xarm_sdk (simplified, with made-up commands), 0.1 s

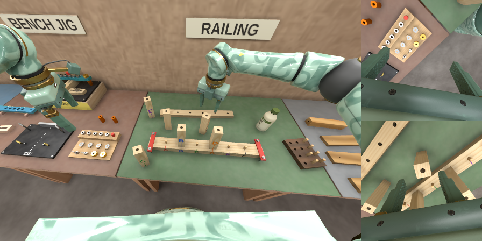R 517 -136 1021, 0 0 -100, -55 -83 0, 59. L 406 351 1106, -1 0 -100, -92 -40 1, 110. Base. Head -1 52. Camera 125 -3 1417, 62 -1 -78, -2 -100 0
right.set_servo_cartesian([517.3, -136.1, 1020.8, 179.9, -0.3, -33.6])
right.set_gripper_position(454)
left.set_servo_cartesian([405.5, 351.4, 1105.8, 179.4, 0.4, -66.6])
left.set_gripper_position(850)
base.move(0.0, 0.0, 0.0)
head.move(-1.3, 51.5)

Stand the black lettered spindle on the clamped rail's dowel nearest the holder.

right.set_servo_cartesian([514.6, -136.4, 1003.6, 179.8, 0.0, -34.2])
left.set_servo_cartesian([406.4, 352.2, 1105.0, 179.3, 0.4, -66.6])
base.move(0.0, 0.1, 0.0)
